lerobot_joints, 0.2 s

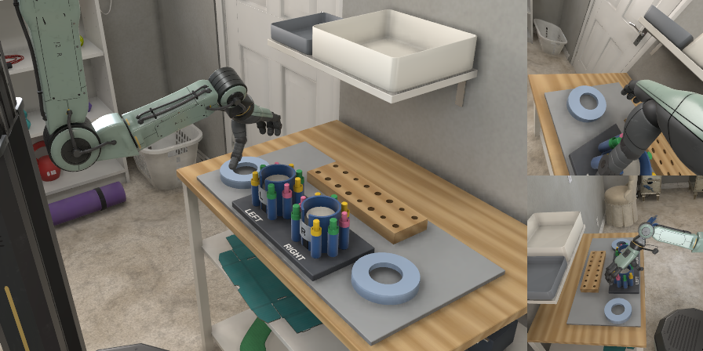R joints -15 -11 115 25 -74 -40, 430 198 155, 1 3 -100, 58 82 3, 115, tips 19 -38 131, 27 150 132, 5 150 132, -16 149 129. Torso joints 775. Base. Camera 259 -1115 857, 13 85 -51, 98 -17 -4
{"j1.pos": -15.3, "j2.pos": -10.5, "j3.pos": 114.7, "j4.pos": 24.8, "j5.pos": -74.0, "j6.pos": -39.9, "grip.pos": 100, "thumb_x.pos": 19.3, "thumb_y.pos": -38.4, "thumb_z.pos": 130.5, "index_x.pos": 27.2, "index_y.pos": 149.6, "index_z.pos": 131.6, "middle_x.pos": 5.2, "middle_y.pos": 150.3, "middle_z.pos": 132.2, "ring_x.pos": -15.9, "ring_y.pos": 149.4, "ring_z.pos": 128.8, "t1.pos": 775.2, "forward.pos": 0.0, "left.pos": 0.0, "turn_left.pos": 0.0}

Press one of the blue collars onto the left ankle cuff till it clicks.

{"j1.pos": -25.5, "j2.pos": -9.7, "j3.pos": 108.3, "j4.pos": 16.9, "j5.pos": -64.1, "j6.pos": -27.6, "grip.pos": 100, "thumb_x.pos": 19.3, "thumb_y.pos": -36.4, "thumb_z.pos": 131.5, "index_x.pos": 27.2, "index_y.pos": 147.6, "index_z.pos": 132.6, "middle_x.pos": 5.2, "middle_y.pos": 149.3, "middle_z.pos": 132.2, "ring_x.pos": -15.9, "ring_y.pos": 147.2, "ring_z.pos": 131.4, "t1.pos": 775.2, "forward.pos": 0.0, "left.pos": 0.0, "turn_left.pos": 0.0}
